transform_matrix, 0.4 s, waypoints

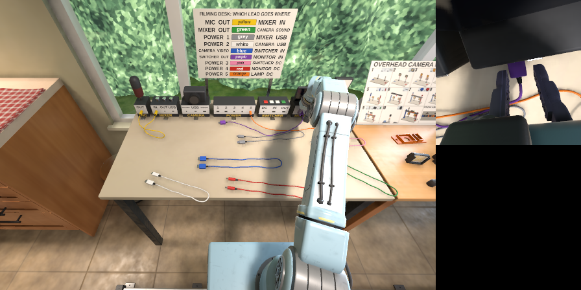R 774 -229 859, 34 0 -94, -1 -100 0, 29. Base. Head 0 49. Camera 18 185 1469, 66 0 -75, 0 -100 0
matrix: 0.940 -0.007 0.340 0.774 -0.006 -1.000 -0.004 -0.229 0.340 0.002 -0.940 0.859; gripper: 0.029
base: 0.000 0.000 0.000
head: 0.001 0.852

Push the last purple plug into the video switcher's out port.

matrix: 0.949 -0.008 0.315 0.736 -0.007 -1.000 -0.004 -0.178 0.315 0.002 -0.949 0.892; gripper: 0.023
head: -0.001 0.851
